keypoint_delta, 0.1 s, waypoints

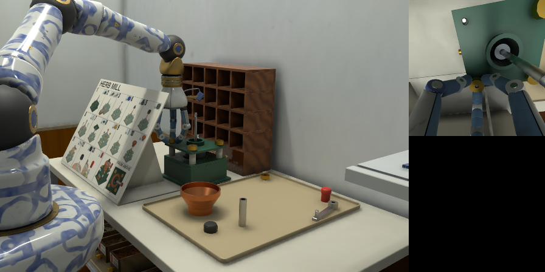R -88 279 1130, 0 100 -1, 0 -1 -100, 19, tips 0 -17 145, 15 8 146, -15 10 145. Base. Camera 1219, 0 23 97, 100 -1 0

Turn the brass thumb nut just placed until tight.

R499498500514500482490500517t500516492i478489487m519488488 B500499500
